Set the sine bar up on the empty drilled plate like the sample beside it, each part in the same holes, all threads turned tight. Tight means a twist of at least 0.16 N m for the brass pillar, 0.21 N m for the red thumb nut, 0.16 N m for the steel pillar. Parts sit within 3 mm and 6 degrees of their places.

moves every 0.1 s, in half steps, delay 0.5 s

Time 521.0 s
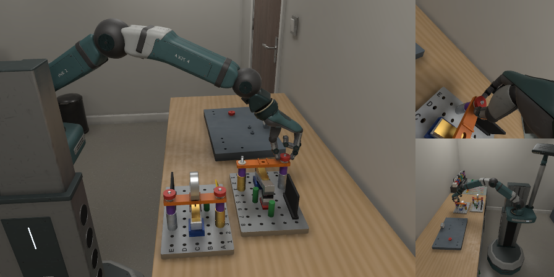C528 R552618446500599488600500498013t515528624i515566625m507544565e439540465

Rt504511499i497490498
Rt510513499i493487497
Rt511508499i494490497m500500501
hold
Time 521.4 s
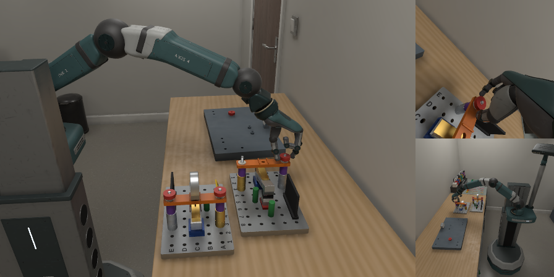C528 R552617446500599488600500498015t504526625i526568625m507544568e439540465

Rt511507499i494491497
Rt512508498i494491496
Rt513508498i493491496
Rt515509498i493491496
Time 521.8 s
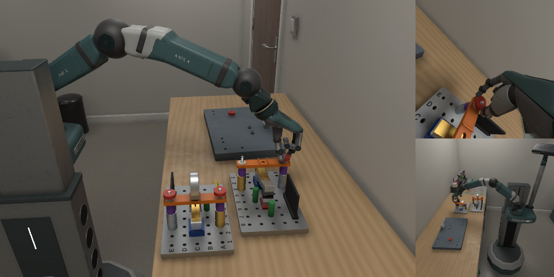C528 R552618446500599488600500498002t501535625i530560625m507544570e439540465

Rt516509497i493491496
Rt516511497i494491496
Rt516512497i495490496
Rt512498501i496502500
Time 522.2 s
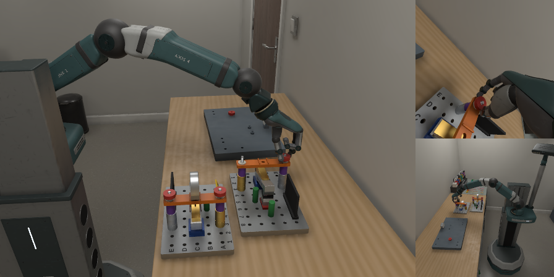C528 R552618447500599488600500498004t501534624i527561625m507544570e439540465

Rt511496501i497504500m500500501
Rt509496500i498505500
Rt502498500i502503500
Rt493500500i508501500
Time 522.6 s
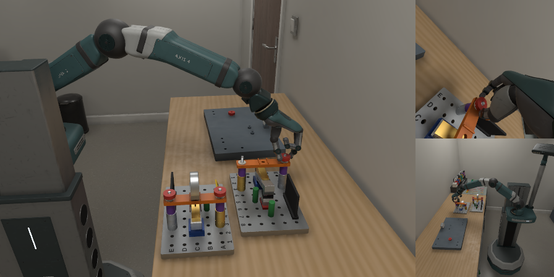C528 R552618447500599488600500498009t504530623i520564625m507544570e439540465

Rt486504500i513496500
Rt485508500i514493500
Rt491509500i508492500
Rt500510500i500491499
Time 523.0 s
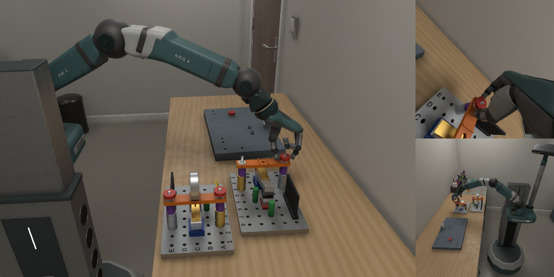C528 R552617447500599488600500498016t514525624i515568625m507544571e439540465

Rt508512499i494488497
Rt510513498i493487496
Rt511508499i494490497
Rt511508499
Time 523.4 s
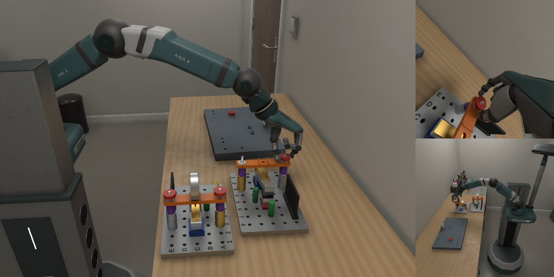C528 R552618446500599488600500498013t501527625i528566625m507544571e439540465

Rt512508498i494491496
Rt513508498i494491496
Rt513509497i493491496
Rt514510497i493491496
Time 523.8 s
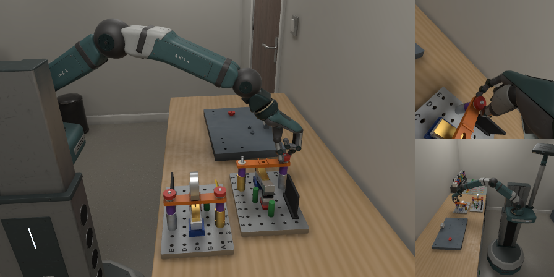C528 R552618446500599488600500498003t500534625i529561625m507544571e439540465

Rt514511497i493490496
Rt515512497
Ri497489497
Rt511510498i499492498
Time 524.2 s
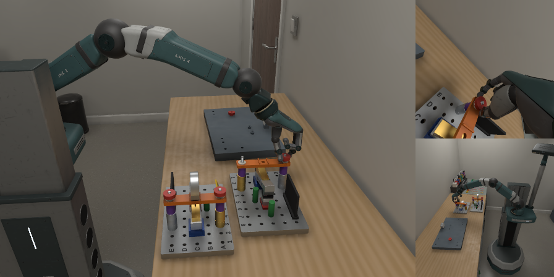C528 R552618447500599488600500498006t503532624i526562625m507544571e439540465

Rt510502500i498500500
Rt510495501i498506500
hold
hold
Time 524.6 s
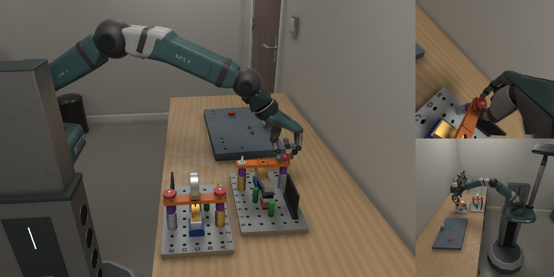C528 R552618447500599488600500498010t505529624i518564625m507544571e439540465

hold
hold
hold
Rm500500501
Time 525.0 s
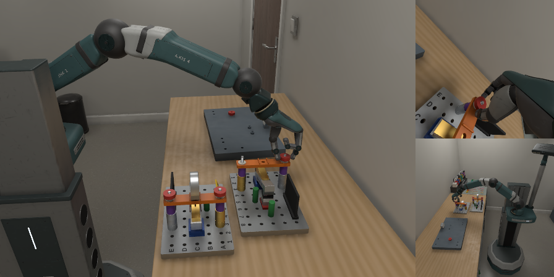C528 R552618446500599488600500498016t512525625i515569625m507544571e439540465

Rm500499503
hold
R500500500503502500500
R500500500507510499500
R500500500508512501500
R499500499506508500500
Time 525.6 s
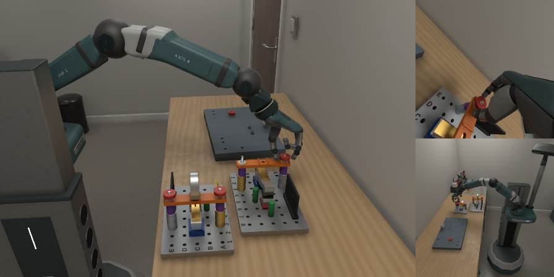C528 R552618446500599488600500498019t515524625i515571625m507544572e439540465

hold
R500500500
hold
hold
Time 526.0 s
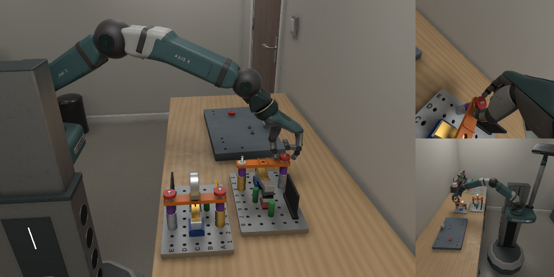C528 R552618446500600491600500493018t515524625i515571625m507543574e439540465

hold
Rt500506499i500496500
hold
Rt500505500i500496500
Rt500499500i500496500
Rt500501500i500499500
Rt500506499i500495499m500500499
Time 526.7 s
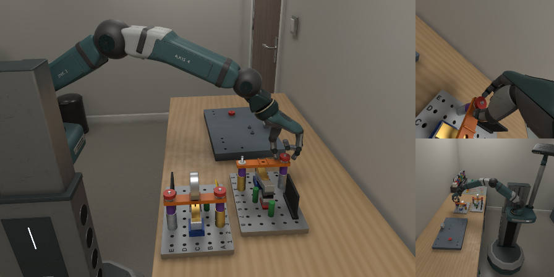C528 R552618446499600493600500491018t515524625i515571625m507543574e439540465

Rt501511497i501492498m500500497
Rt501513496i502490497
Rt501512497m500500497
Rt500512497i501489497m500500497
Rm500500497
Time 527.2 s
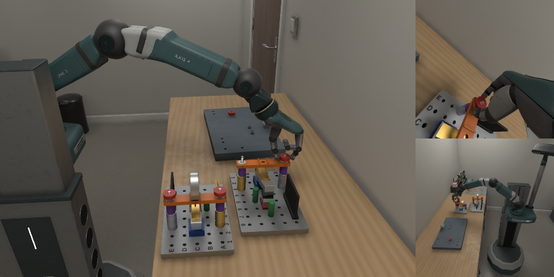C528 R552618446499600493600500491014t515526625i515567625m507543574e439540465

Rm500500497
hold
Rm500500497
hold
Rm500500497
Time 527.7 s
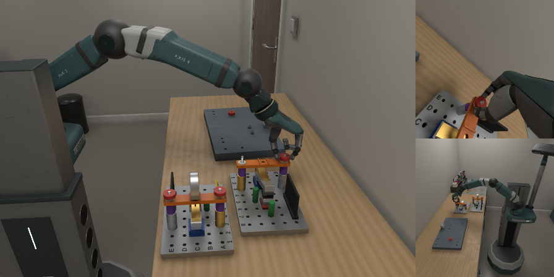C528 R552618446499600493600500491012t516528624i516566625m507543570e439540465

hold
hold
Rm500501499
hold
hold
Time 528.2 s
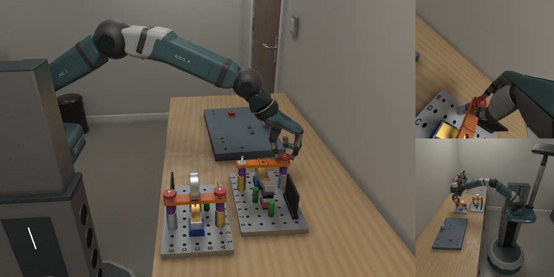C528 R552618446499600493600500491012t515528624i515566625m507543565e439540465

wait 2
Rt500508498i501492498m500500501
Rt500497500i500503500m500500502
Rt499495500i501505500m500500503
Rt494497500i506503500
Rt488501500i512499500m500500502
Rt485506500i515494500m500500502
Rt488508500i511492500
Rt496509500i503492499m500500502
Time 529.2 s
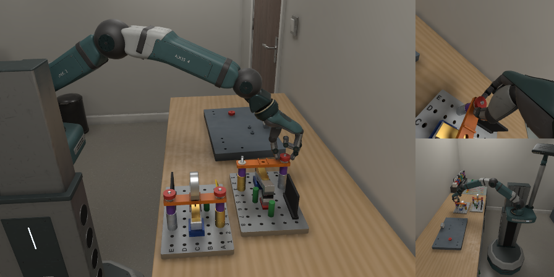C528 R552618446499600493600500491015t515526624i515567625m507544564e439540465

Rt505512499i496489498
Rt510513499i493487497
Rt511508499i494491497
Rt511508499m500500501
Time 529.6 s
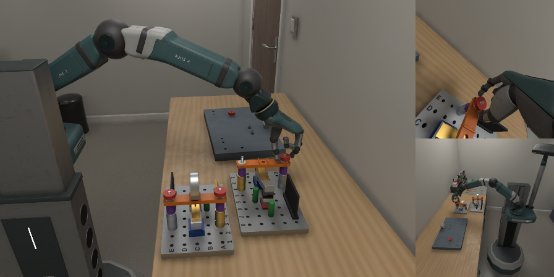C528 R552618446499600493600500491013t501527624i529566625m507544567e439540465

Ri494491496
Rt512508498i494492496
Rt513508497i493492496
Rt514509497i493492496
Rt515510497i494491497
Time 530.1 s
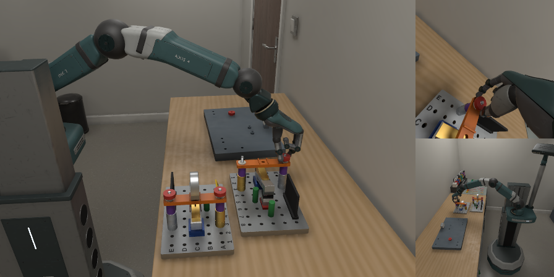C528 R552618446499600493600500491003t501534625i529560625m507544569e439540465

Rt515511498i494490497
Rt515512497
Rt512498501i496502500
Rt511495501i498505500
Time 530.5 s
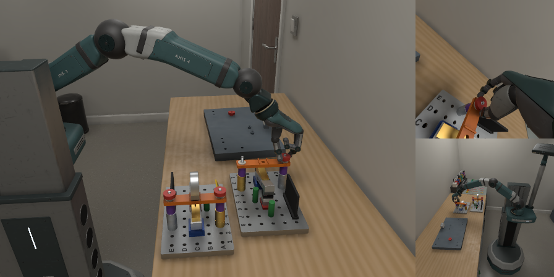C528 R552618447499600493600500492006t502532624i525561624m507544569e439540465

Rt509496500i498506500
Rt500498500i503503500
Rt491500500i509500500
Rt485505500i514495500
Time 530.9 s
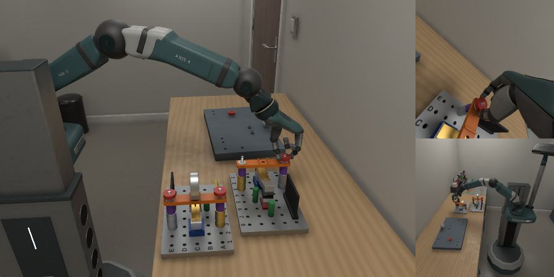C528 R552618447499600492600500492010t504529623i517564625m507544569e440540465

Rt485508500i513493500
Rt493509500i507492500
Rt502511499i499490498
Rt509513499i494487497
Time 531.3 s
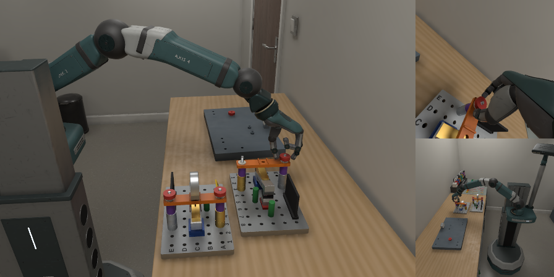C528 R552618447499600493600500492018t514524624i516570625m507544569e439540465

Rt510512498i493488496
Rt511508499i494491497
Rt511508499
Rt512508498i494491496
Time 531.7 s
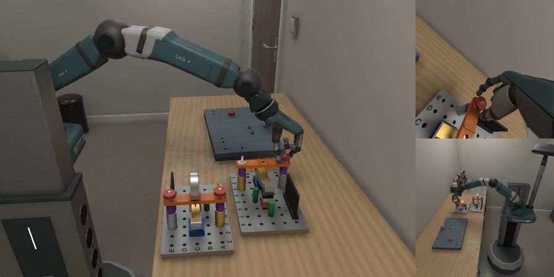C528 R552618446499600493600500491009t498530625i531563625m507544569e439540465

Rt513508498i494491496
Rt514509497i493491496
Rt514510497i493491496
Rt515511497i494491496
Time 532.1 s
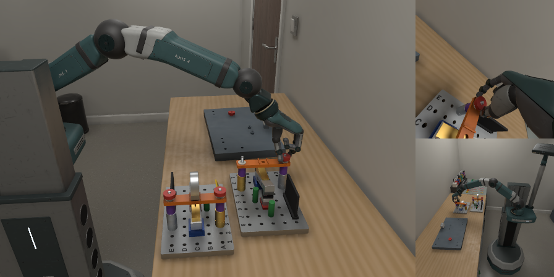C528 R552618446499600493600500491004t501533624i528560625m507544569e439540465

Ri495490496
Rt515512497i497489497
Rt511508498i498493498
Rt510500500i498501500
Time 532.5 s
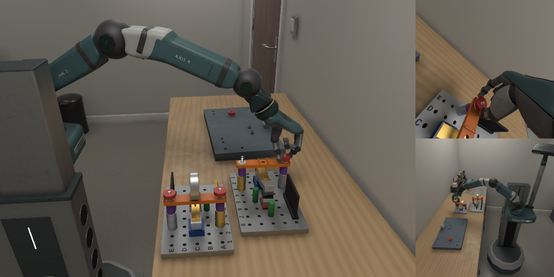C528 R552618447499600493600500492007t504531624i523562625m507544569e439540465

Rt510495501i498506500
hold
hold
hold
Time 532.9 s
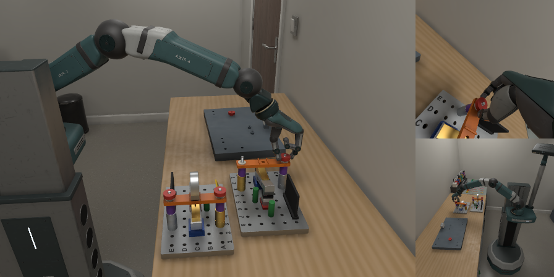C528 R552618447499600492600500492011t506528624i517564625m507544569e440540465

hold
hold
Rm500500502
Rm499499504
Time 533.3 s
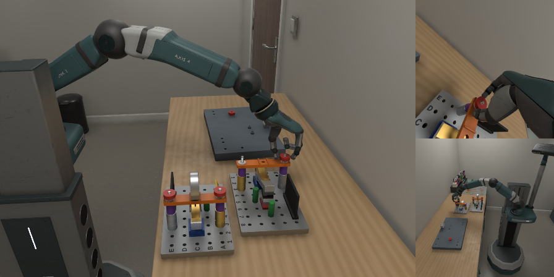C528 R552618447499600493600500492018t515524624i515570625m507544569e439540465

hold
R499500499503504500500m500500502
R499500499507512499500m500500502
R500500497511518498500
R500500497514520498500
R500500497511516498500
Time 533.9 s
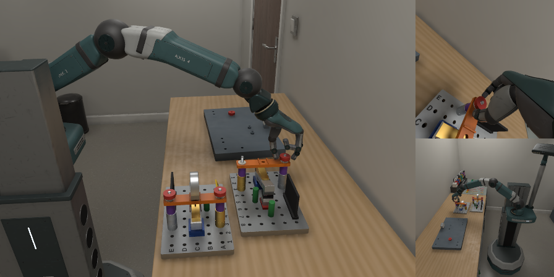C528 R552618446499600493600500491019t516523624i515571625m506543572e439540465

hold
hold
hold
Rt500505500i500497500
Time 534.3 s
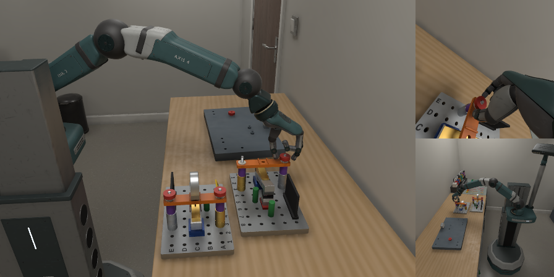C528 R552618446500600499598500482019t516523624i515571625m506543574e439540464

hold
Rt500505500i500497500
Rt499500500i500496501
hold
Ri500495500
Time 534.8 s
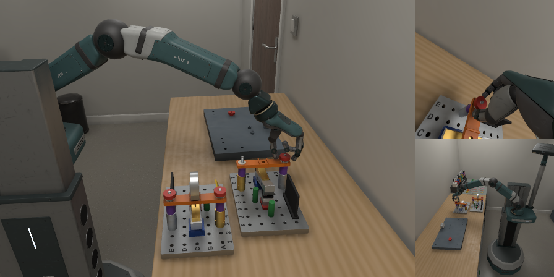C528 R552618446501600503597500477019t516523624i515571625m506543574e439540464

Rt500504499i500497499
Rt501509498i501493498m500501498
Rt501513497i502489497m500500497
Rt501513497i502488497m500500497
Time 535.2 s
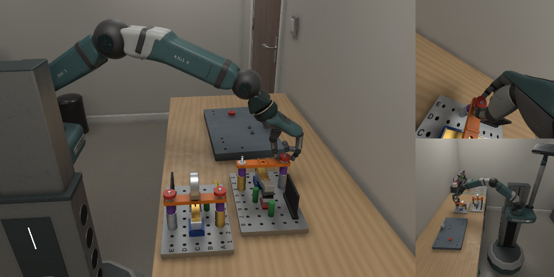C528 R552618446501600503597500477014t515526625i515567626m506543574e439540464

Rm500500497
Rm500500497
Rm500500497
Rm500500497
hold
Rm500500497
hold
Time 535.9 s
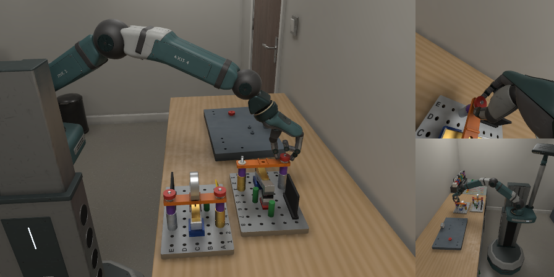C528 R552618446501600503597500477012t516527624i516565626m506544571e439540464

Rm500500497
hold
hold
Rt501506498i501494498m500500502
Rt500496500i500504500m500500503
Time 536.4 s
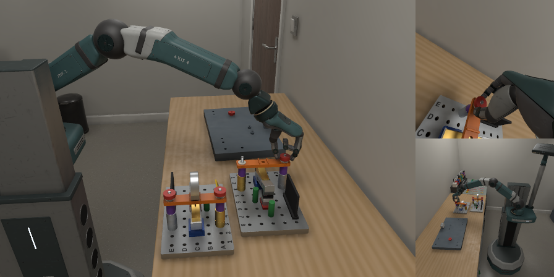C528 R552618446501600503597500477012t516527624i516565626m506544566e439540464

Rt498495500i502505500m500500504
Rt492497500i507503500m500500503
Rt487502500i513498500m500500503
Rt485507500i514493500
Rt490509500i510492500m500500502
Rt498510500i501491499
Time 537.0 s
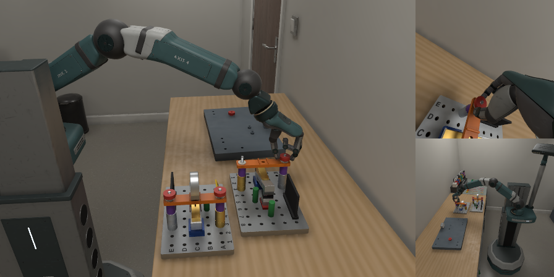C528 R552618446501600503597500477014t516526624i516566625m506544566e439540464

Rt507512499i495488497
Rt510513499i492487497m500500501
Rt511507500i494490498
Rt511507499i494491497
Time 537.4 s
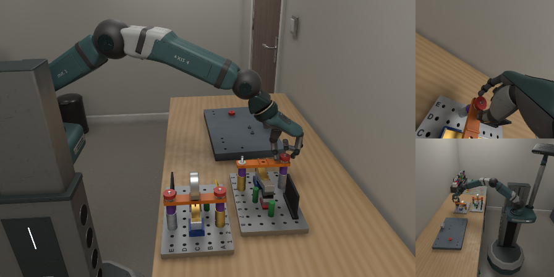C528 R552618446501600503597500477014t503526624i529566626m506544569e439540464

Rt511507498i493491496
Rt512508498
Rt514508498i492491496m500500501
Rt516509498i493491496
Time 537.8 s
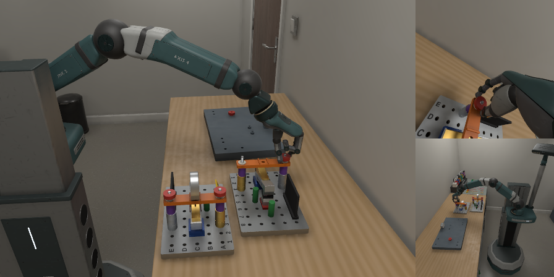C528 R552618446501600503597500477002t501534625i530559625m506543571e439540464

Rt517510497i493490496
R497498497i494489496
Rt517512497
Rt514498501i496502500
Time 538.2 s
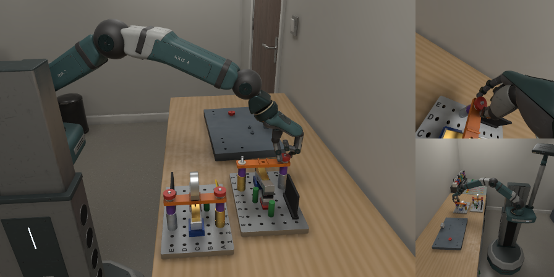C528 R552618446501600502597500478004t502533624i527560626m506543571e439540464

Rt513495501i497505500
Rt511496501i498505500
Rt498497500i504502500
Rt488500500i511499500
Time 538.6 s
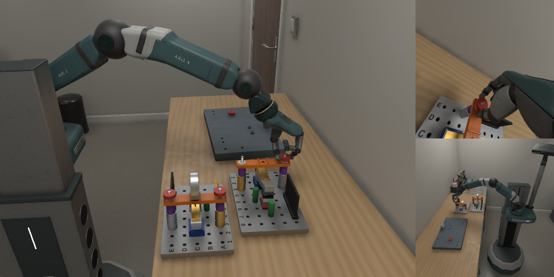C528 R552618447501600502598500478009t504529623i519564626m506543572e439540464

Rt483505500i515495500
Rt485508500i514493500
Rt494510500i506492499
Rt504512499i498489498
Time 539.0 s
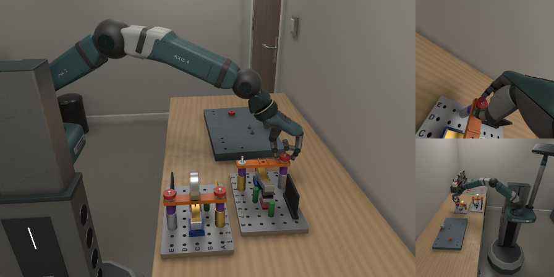C528 R552618447501600502597500478016t517524625i515568626m506544572e439540464

R500500500t510513498i492487496
Rt512508499
hold
Rt511507499i494491497
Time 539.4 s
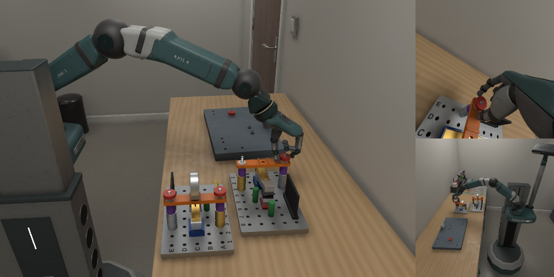C528 R552618446501600503597500477012t500527625i531565626m506544572e439540464

Rt512508498i493491496
Rt513508498i492491496
Rt514509497i492491496
Rt515509497i493490496
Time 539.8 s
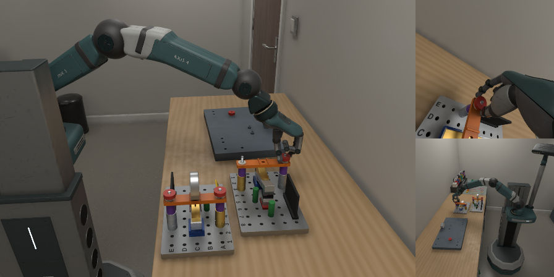C528 R552618446501600503597500477003t502534624i530559626m506544572e439540464

Rt516510497i494489496
Rt516512497
Rt513512498i498488497
Rt512506499i498494498
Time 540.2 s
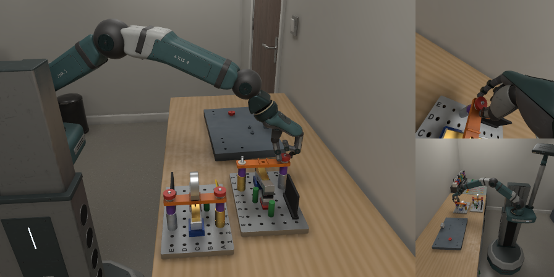C528 R552618447501600502597500478006t503532624i524562626m506544572e439540464

Rt513498501i498502500
Rt513495501i497506500
hold
Rt501497500
Rt499498500i501501500
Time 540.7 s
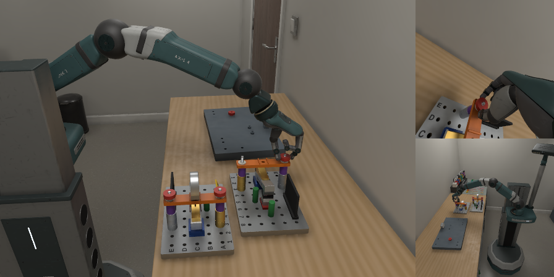C528 R552618447501600502598500478010t505528623i517564626m506544572e439540464

hold
Rt500501500i499500500
Rt499501500i499500500m500500502
hold
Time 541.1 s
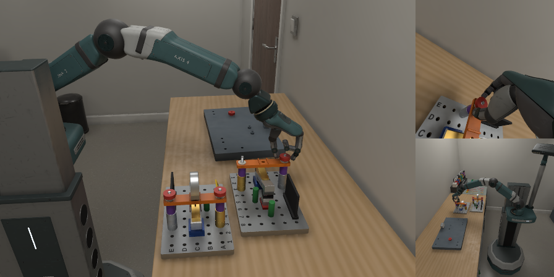C528 R552618446501600502597500478017t517524624i515569626m506544572e439540464

Rt499499500i501501499
Rt499497500i500503499
Ri500503500
hold
Ri500501500
R500492500
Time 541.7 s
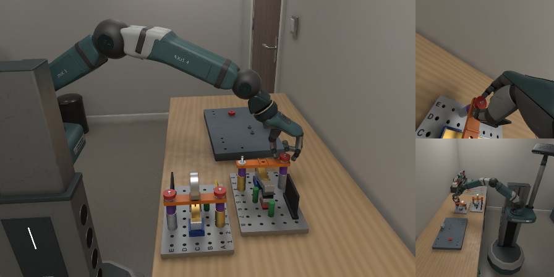C528 R552618446501600503597500477018t516523624i515570626m506543574e439540464

R500480500
R496472514500498500500
R492468531500496500500
R487476557500490500500
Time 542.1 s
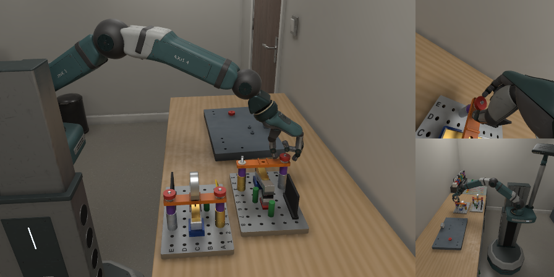C528 R552618446501600503597500477023t515521624i515573626m506544574e439540464

R481488584500486500500
R478500602499484499500
R476506609500482500500
R475510610500482500500
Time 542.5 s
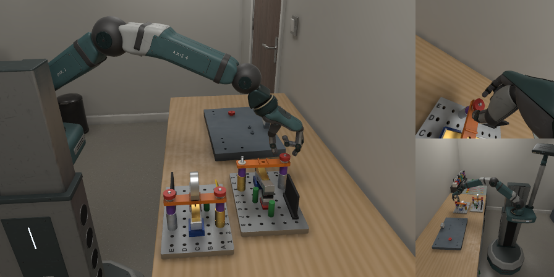C528 R551613448501600503598500478023t515521624i515573625m506544574e438538465

R475512610500482500500
R475512610500482500500
R476512612500480500500
R476512612500480500500
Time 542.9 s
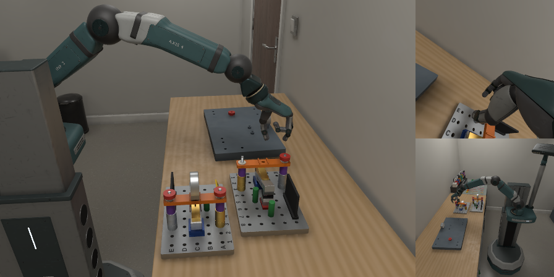C528 R547611466501600502599499488023t515521624i515573625m506544574e434532471

R475514613500480500500
R475512613501480499500
R475512613501480499500
R476512612500480500500
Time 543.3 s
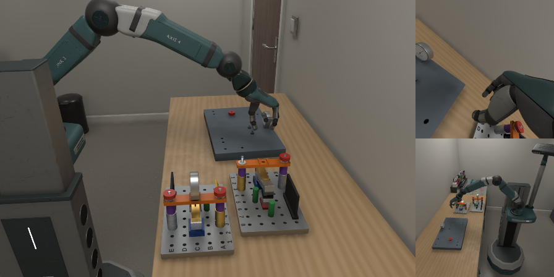C528 R542614488501600502600499502023t515521624i515573625m506544574e431528479

R476512612500480500500
R476512612501482499500
R473512612501482499500
R473512612500480500500
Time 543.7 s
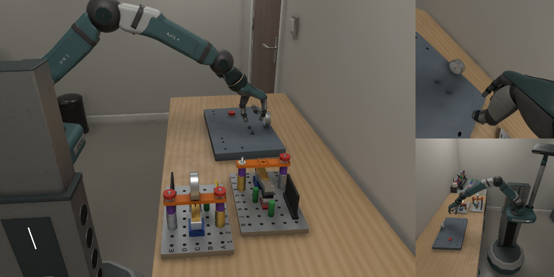C528 R537617511502600501599498516023t515521624i515573625m506544574e430527487

R473512612499480499500
R473516612501482499500
R475518610501482499500
R477524601501484499500
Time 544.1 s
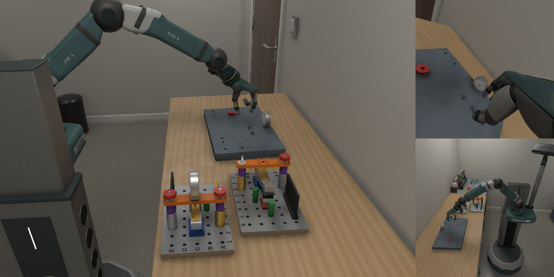C528 R532619534502600501595498530023t515521624i515573625m506544574e429529496

R481528587501486499500
R485534559501490499500
R491538529
R496530511
